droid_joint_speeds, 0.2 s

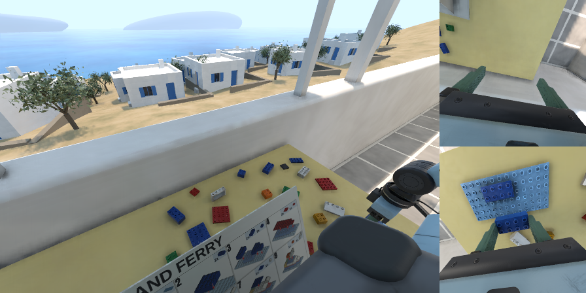R joints 68 120 -86 116 96 -41 -5, 190 -604 66, 1 0 -100, 1 100 0, 62. L joints 144 61 -84 99 107 -115 42, 463 368 399, 1 0 -100, 0 100 0, 110. Torso joints 378. Base. Head -31 37. Camera 199 -45 575, 69 -41 -60, -51 -86 0

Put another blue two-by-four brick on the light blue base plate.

[0.08, 0.13, -0.33, -0.18, 0.29, 0.20, -0.48, 0.52, 0.00, 0.00, 0.00, 0.00, 0.00, 0.00, 0.00, 0.00, 0.000, 0.000, 0.000, 0.00, 0.00, 0.00]
